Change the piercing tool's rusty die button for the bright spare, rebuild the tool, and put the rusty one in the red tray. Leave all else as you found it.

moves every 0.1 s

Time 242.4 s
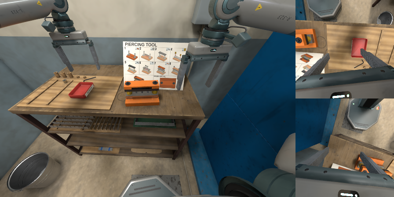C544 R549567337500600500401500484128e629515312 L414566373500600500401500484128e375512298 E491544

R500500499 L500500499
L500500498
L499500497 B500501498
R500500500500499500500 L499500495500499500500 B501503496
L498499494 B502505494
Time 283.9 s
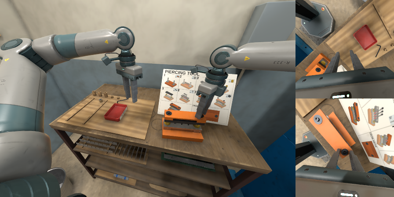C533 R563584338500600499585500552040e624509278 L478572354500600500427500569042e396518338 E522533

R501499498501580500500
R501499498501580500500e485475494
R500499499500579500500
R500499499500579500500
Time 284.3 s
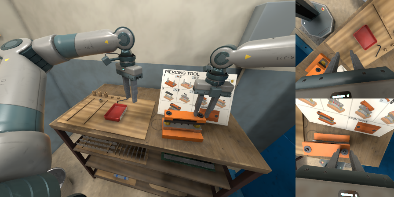C533 R564584338500600500598500481040e620501276 L478572354500600500427500569042e396518338 E522533

R501499499500580500500e480474495
R501499499500580500500
R501500499500580500500
R501500499500579500500e473472495
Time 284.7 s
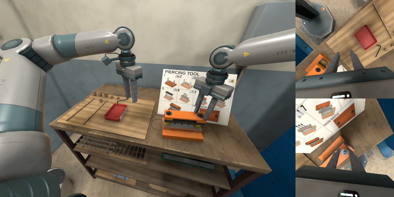C533 R564584338500600500552500414040e614493273 L478572354500600500427500569042e396518338 E522533

R501501499500567500500
R501500499500545500500
R501500498500523500461
hold
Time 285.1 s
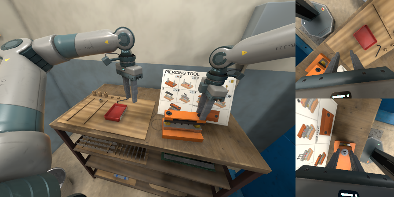C533 R564585338500600500488500401040e609487272 L478572354500600500427500569042e397518339 E522533

hold
hold
R501500499500488500500
R501500499500465500500
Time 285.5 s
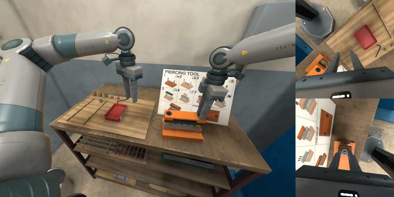C533 R564585338499600500484500401029e609487272 L478572354500600500427500569042e397518338 E522533

R501500499501444500500
R501500499501430500500
R501500499501423500500
R501500499501421500500
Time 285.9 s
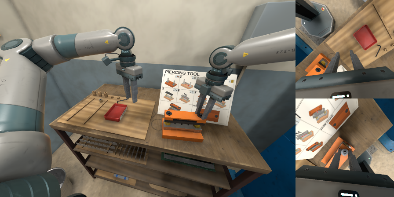C533 R564585338500600500538500407029e615494274 L478572354500600500427500569042e397518338 E522533

R501500499500420500500e518529510
R501500499500420501500
R501500498500420501500
R501500498500421501500e513527509
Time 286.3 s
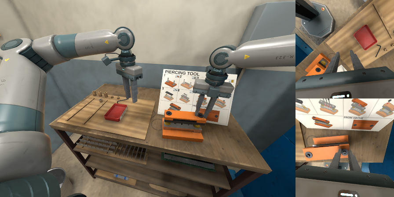C533 R564585338500600500597500476029e620502276 L478572354500600500427500569042e397518338 E522533

R501500498500421501500
R501500498500421501500
R501500498500420500500
R501500498500420500500e507524509
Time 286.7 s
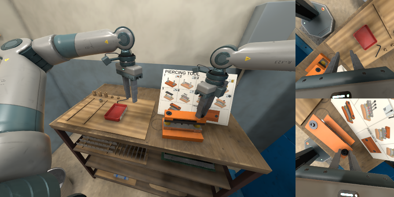C533 R564585338500600500588500547029e624510278 L478572354500600500427500569042e397518338 E522533

R501500499500420500500
R501500499500421500500
R501500499500421500500e504521509
R501500499500421500500
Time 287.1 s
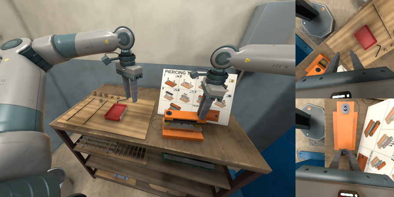C533 R564584338500600500525500597029e627516280 L478572354500600500427500569042e397518338 E522533

R501500499500420500500
R501500498500420500500e502520508
R501500498500420500500
R501500499500421500500
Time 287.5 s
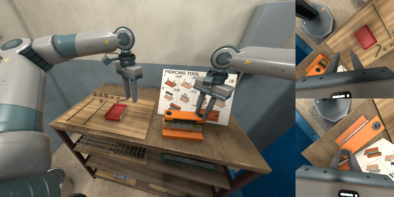C533 R564584338500600500436500577029e628522282 L478572354500600500427500569042e397518338 E522533

R501500499500421500500e500518508
R501500499500421500500
R501500499500433500500
R501500499500455500500
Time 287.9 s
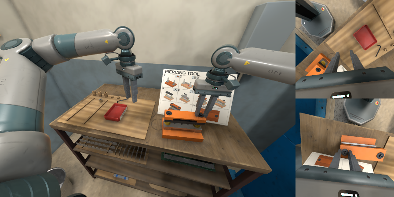C533 R564584338500600500400500506029e629528284 L478572354500600500427500569042e397518338 E522533

hold
hold
hold
R501500499500499500500
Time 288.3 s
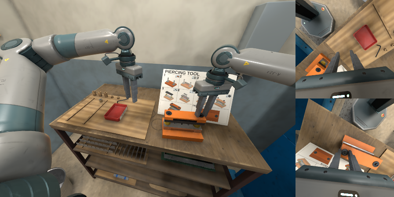C533 R564584338500600500401500486029e629529284 L478572354500600500427500569042e397518338 E522533

hold
hold
hold
R501500499500500500510
hold
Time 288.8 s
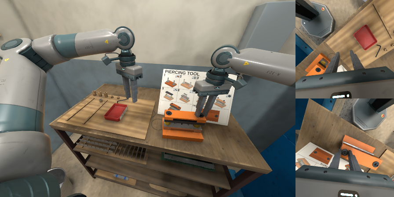C533 R564584338500600500401500486030e629529284 L478572354500600500427500569042e397518339 E522533

hold
R500499498
R500499498501513500500
R500498498501535500500e498492499
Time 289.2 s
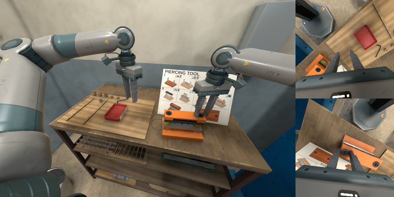C533 R564584338500600500401500487039e629529284 L478572354500600500427500569042e396518338 E522533

R500499498500557500500
R500499498500570500500e496483497
R500499499500576500500
R501499499500578500500
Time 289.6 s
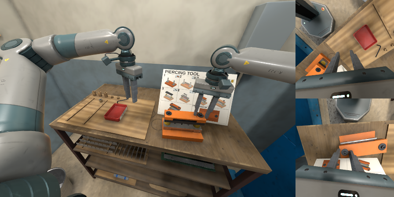C533 R564585338500600500413500549039e628525283 L478572354500600500427500569042e396518338 E522533

R501499499500579500500e495482496
R501499499500580500500
R500499499500580500500
R500499498500580500500e494480495
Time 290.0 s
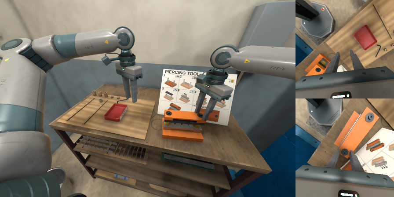C533 R564584338500600499478501597039e627519281 L478572354500600500427500569042e396518338 E522533

R500499498501579500500
R501499498501579500500
R501499499501579500500e491479495
R501499499500580500500
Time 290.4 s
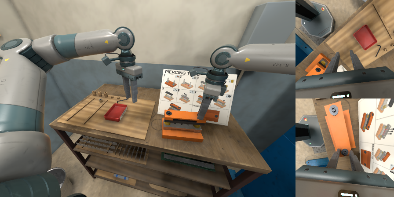C533 R564584338500600500548500588039e625513279 L478572354500600500427500569042e396518338 E522533

R500499499500580500500
R500499499500580500500e488477495
R501499499500579500500
R501499498501579500500
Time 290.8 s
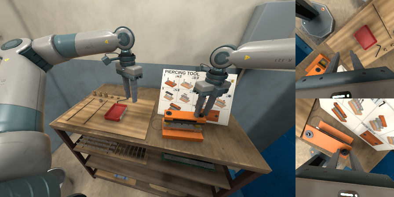C533 R563584338500600500597500523039e622506277 L478572354500600500427500569042e396518338 E522533

R501499498500579500500e484474494
R501500498500580500500
R501499499500580500500
R501499499500580500500
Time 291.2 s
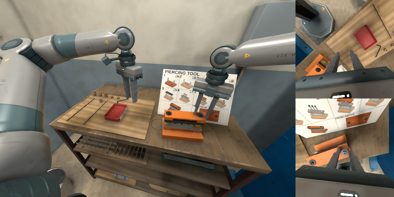C533 R564585338500600500576500435039e618498275 L478572354500600500427500569042e397518338 E522533

R500499499500579500500
R501500499500579500500e473472495
R501501499500567500500
R501501499500545499500
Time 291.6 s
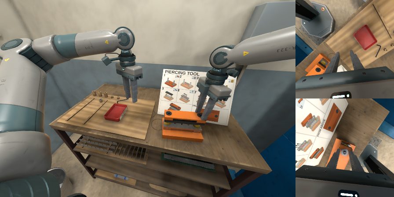C533 R564585338499600500504500400039e611489272 L478572354500600500427500569042e396518338 E522533

R501500499500523500461
R501500498500509500500
hold
hold
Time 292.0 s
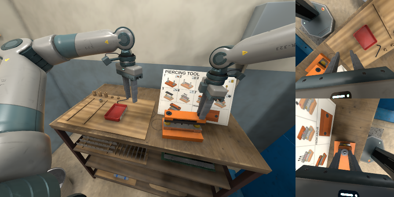C533 R564585338500600500484500401029e609487272 L478572354500600500427500569042e397518339 E522533

R501499499500488500500
R501499499500465500500
R501499499500443500500
R501499499501429500500
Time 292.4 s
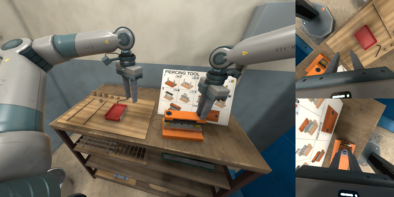C533 R564585338500600499510499401029e612490273 L478572354500600500427500569042e397518338 E522533

R501499499501424500500
R501499499501422501500
R501499499501421501500e517528509
R501499499500421501500
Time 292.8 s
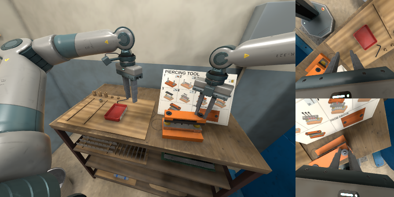C533 R564585338500600500579500439029e618499275 L478572354500600500427500569042e397518338 E522533

R501499498500421500500
R501499498501421500500
R501499498500421501500e512526509
R501499498500420501500
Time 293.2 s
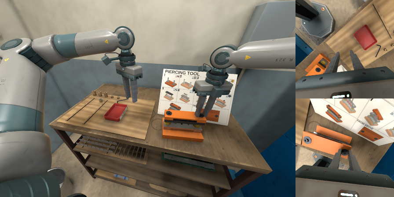C533 R564584338500600500599500517029e623506277 L478572354500600500427500569042e397518338 E522533

R501499498500420500500
R501499499500420500500e507524509
R501499499500421500500
R501499499500421500500
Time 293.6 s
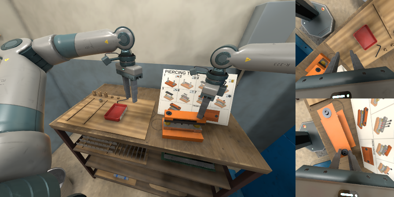C533 R564584338500600500553500585029e626514279 L478572354500600500427500569042e397518338 E522533

R501499499500421500500e504521509
R501499499500420500500
R501499498500420500500
R501500498500420500500e502519508
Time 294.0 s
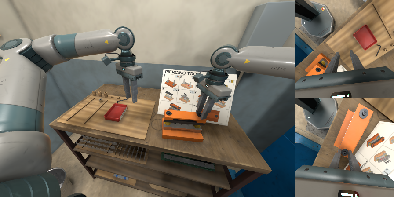C533 R564585338500600500473500596029e627520281 L478572354500600500427500569042e397518338 E522533

R501499498500421500500
R501499498500421500500
R501499499500420500500e501519507
R501499499500420500500
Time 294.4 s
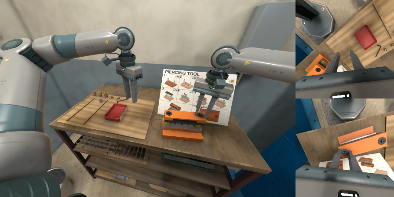C533 R564585338500600500416500554029e629526283 L478572354500600500427500569042e396518338 E522533

R501499499500433500500
R501500499500455500500
hold
hold
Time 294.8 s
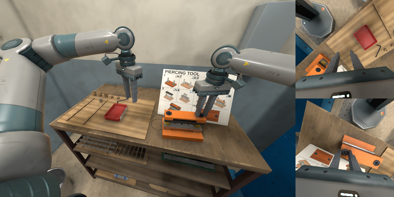C533 R564584338500600500401500488029e629530284 L478572354500600500427500569042e397518338 E522533

hold
hold
hold
R501500498500500500511
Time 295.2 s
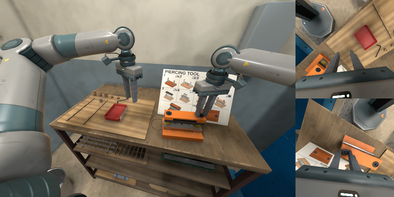C533 R564584338500600500401500485029e629530284 L478572354500600500427500569042e397518339 E522533

hold
hold
hold
R500499499500513500500e497495501
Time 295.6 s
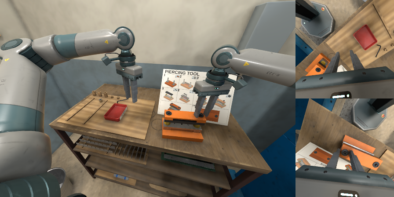C533 R564585338500600500401500486040e629530284 L478572354500600500427500569042e396518338 E522533

R500498499500535500500
R500498499500557500500
R500499498500570500500e497484496
R500499499501576500500
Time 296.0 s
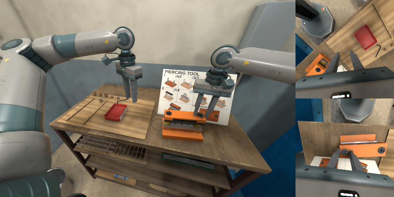C533 R564584338500600500405500530040e628527283 L478572354500600500427500569042e396518338 E522533

R501499499500578500500
R501499499500580500500e495482496
R501499499500580500500
R500499498500580500500
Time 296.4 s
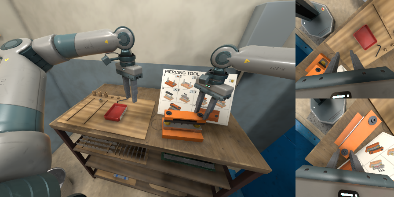C533 R564584338500600499468501595040e627521282 L478572354500600500427500569042e396518338 E522533

R500499498500579500500e494480495
R500499498501579500500
R501500499501579500500
R501499499501580500500e492479495
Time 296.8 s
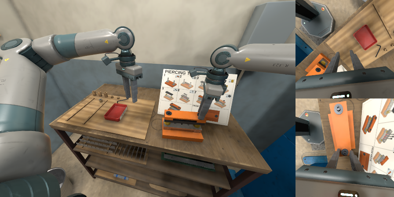C533 R564584338500600500548500588040e626515280 L478572354500600500427500569042e396518338 E522533

R501499499500580500500
R501499499500580500500
R501499498500580500500e488477495
R500500499500579500500
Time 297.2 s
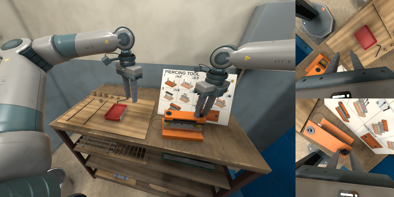C533 R564584338500600500597500523040e623508278 L478572354500600500427500569042e396518338 E522533

R500499498500579500500
R500499499500579500500e484475494
R501499499500580500500
R501499499501580500500
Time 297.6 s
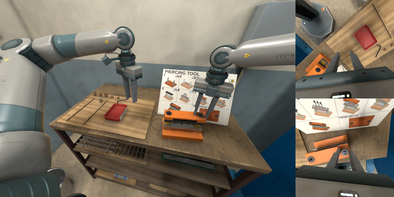C533 R564584338500600500582500443040e619500275 L478572354500600500427500569042e396518338 E522533

R501499499500580500500
R501500498500579499500e476472495
R501501498500579500500
R501501499500567500500
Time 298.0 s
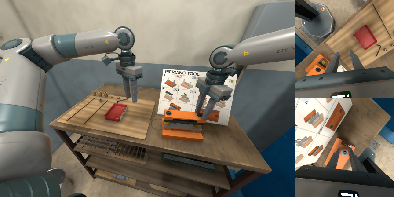C533 R564584338500600500523500403040e613492273 L478572354500600500427500569042e396518338 E522533

R501500499500545500500
R501499499500523500461
hold
hold
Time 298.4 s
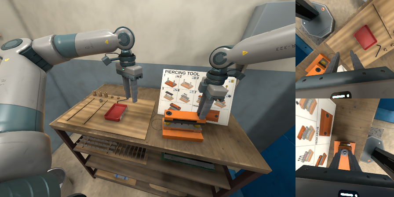C533 R564585338500600500484500401029e610488272 L478572354500600500427500569042e397518339 E522533

hold
R501499499500488500500
R501499498500466500500
R501499498500444500500
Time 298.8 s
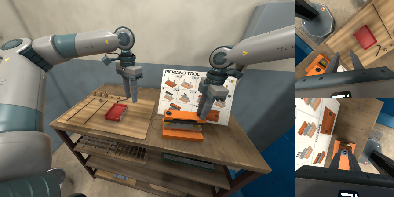C533 R564585338500600500494500400029e611489272 L478572354500600500427500569042e397518338 E522533

R501499499501429500500
R501499499501423500500e519528510
R501499499500422500500
R501499499500421500500
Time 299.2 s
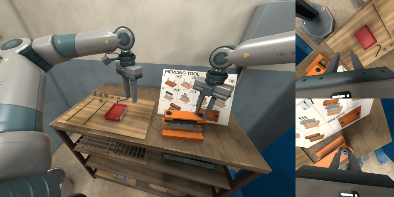C533 R564585338500600500572500431029e617497274 L478572354500600500427500569042e397518338 E522533

R501499499500421501500
R501499499500421501500e514527509
R501499499500421501500
R501499499500421501500
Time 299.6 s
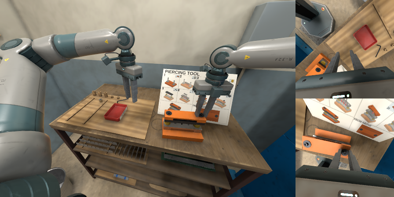C533 R564584338500600500600500507029e622505277 L478572354500600500427500569042e397518338 E522533

R501499498501420501500e510525509
R501499498500420501500
R501499498500420501500
R501499498500421500500e506523509
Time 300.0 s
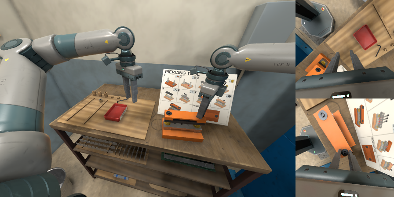C533 R564585338500600500562500579029e625512279 L478572354500600500427500569042e397518338 E522533

R501499498500421500500
R501499499500421500500e503519508
R501499499500420500500
R501499499500420500500
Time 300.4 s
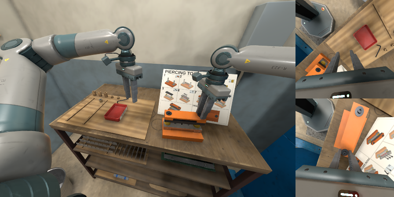C533 R564585338500600500483500599029e627519281 L478572354500600500427500569042e397518338 E522533

R501499499500420500500
R501499499500421500500e501518508
R501499499500421500500
R501498499500421500500
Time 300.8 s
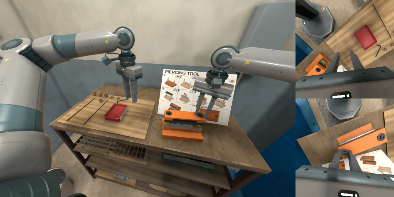C533 R564585338500600500416500554029e628525283 L478572354500600500427500569042e397518338 E522533

R501498499500420500500e500517507
R500498498500433500500
R500499498500455500500
hold
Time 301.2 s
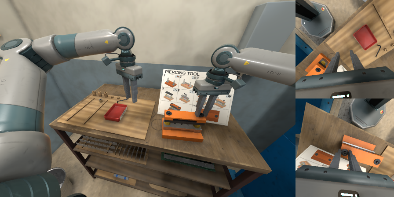C533 R564584338500600500400500491029e629529284 L478572354500600500427500569042e396518338 E522533

hold
hold
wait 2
R501500499
R501501499500500500513
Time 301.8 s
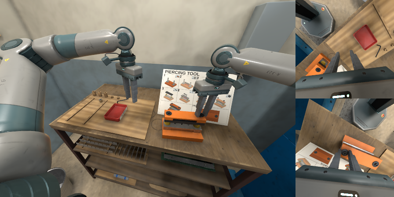C533 R564584338500600500401500486029e628529284 L478572354500600500427500569042e396518338 E522533

hold
hold
hold
hold
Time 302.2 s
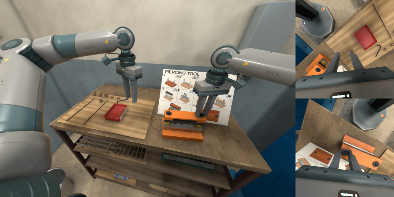C533 R564584338500600500401500486029e629530284 L478572354500600500427500569042e396518338 E522533

hold
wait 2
R500498498 L502499498500501500500
R501489498 L511499496500503500500
R503479498501502500500 L523499493500507500500
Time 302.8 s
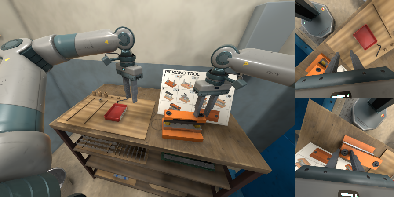C533 R564584338500600500401500486042e629529284 L479572354500600500428500569042e397518339 E522533

R513473496501508500500 L541499488500511500500
R525475493500516500500 L555499485500515500500e548489517
R540481489500526500500 L565499482500518500500e559487518
R552487486500534501500e526492467 L570499481500519500500e564487517
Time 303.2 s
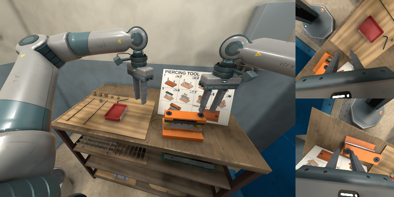C533 R569577337500600500400500499042e631526280 L493572351500600500438500578042e410515343 E522533

R560491483500540500500 L572499480500520500500e567490515
R565493482500544500500 L572500480500520499500e568493513
R567494481500546500500 L566501481500519499500e564496510
R568494482500546500500 L559504484500516499500e557500508
